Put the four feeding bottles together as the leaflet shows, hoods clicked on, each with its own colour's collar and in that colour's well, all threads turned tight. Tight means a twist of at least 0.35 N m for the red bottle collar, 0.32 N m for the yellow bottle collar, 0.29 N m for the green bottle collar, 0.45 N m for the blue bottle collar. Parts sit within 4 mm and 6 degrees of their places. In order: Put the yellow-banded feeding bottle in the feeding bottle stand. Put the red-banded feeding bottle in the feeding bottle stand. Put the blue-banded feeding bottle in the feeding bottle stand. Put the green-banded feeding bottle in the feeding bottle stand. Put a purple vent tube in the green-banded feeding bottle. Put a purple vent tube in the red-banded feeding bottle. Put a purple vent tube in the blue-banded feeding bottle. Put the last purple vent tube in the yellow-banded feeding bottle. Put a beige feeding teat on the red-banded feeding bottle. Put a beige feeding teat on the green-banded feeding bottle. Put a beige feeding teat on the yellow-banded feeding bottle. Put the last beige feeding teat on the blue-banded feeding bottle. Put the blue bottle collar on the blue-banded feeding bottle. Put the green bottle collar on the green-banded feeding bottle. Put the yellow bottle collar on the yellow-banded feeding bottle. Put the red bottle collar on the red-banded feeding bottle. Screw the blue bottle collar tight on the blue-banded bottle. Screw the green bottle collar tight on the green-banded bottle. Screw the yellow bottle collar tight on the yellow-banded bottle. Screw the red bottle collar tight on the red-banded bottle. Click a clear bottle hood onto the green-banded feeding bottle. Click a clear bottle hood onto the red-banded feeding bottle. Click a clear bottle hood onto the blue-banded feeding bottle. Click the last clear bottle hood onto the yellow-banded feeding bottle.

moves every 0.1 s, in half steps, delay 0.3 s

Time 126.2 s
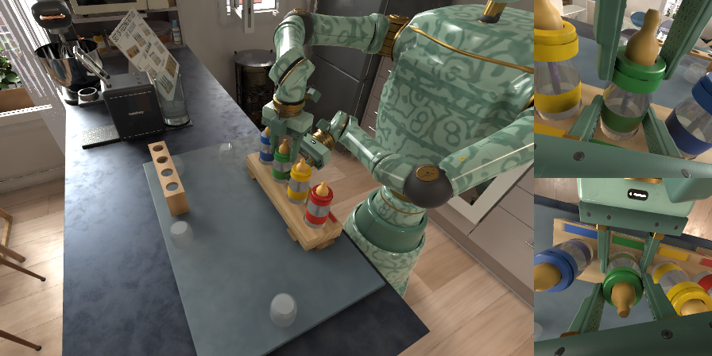C544 R513614385500600499574499433047e521559457 L511628385421535449446498584050e585601347

R504502500499614502500
R504502500499612502500
R504502500500612500500e500530500
R503500499498614499500
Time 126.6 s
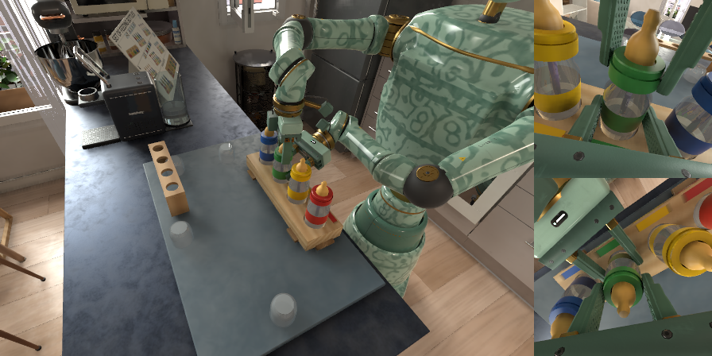C544 R512614385500600500504500400047e521562457 L511628385421535450446498584050e585601347

R503502499498614499500
R504500500500612500500
R505500498500612500500
R505500498500612500500
